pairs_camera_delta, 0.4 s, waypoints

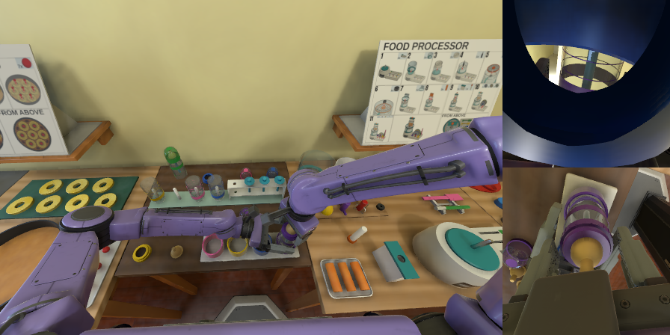R 120 188 505, 0 67 74, 48 65 -59, 68. L 122 219 537, 98 19 1, 13 -73 67, 80. Base. Camera 641, 0 -68 -74

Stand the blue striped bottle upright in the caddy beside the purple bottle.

R: position x=-13 y=-54 z=-44 rotation rx=-0.1 ry=-11.6 rz=-12.5 | L: position x=-82 y=-27 z=-8 rotation rx=+16.1 ry=+2.5 rz=-1.0 | base forward=+0 left=+0 turn_left=+0.0
